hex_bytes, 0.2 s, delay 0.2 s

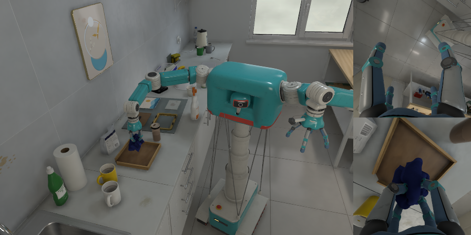R -279 875 1197, 0 100 0, 88 0 -47, 11, tips 0 -10 123, 16 0 122, 0 14 124, -15 0 123. L 498 646 827, 0 100 0, -82 0 57, 126, tips 0 73 123, 73 0 123, 0 -73 123, -73 0 123. Base. Camera 1852, -3 53 85, 100 5 0

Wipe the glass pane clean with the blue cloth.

7F97F76CF800800800FF7800800800800800800800800800800800800800800800800800800000800800800800800800800800800800800800800800800
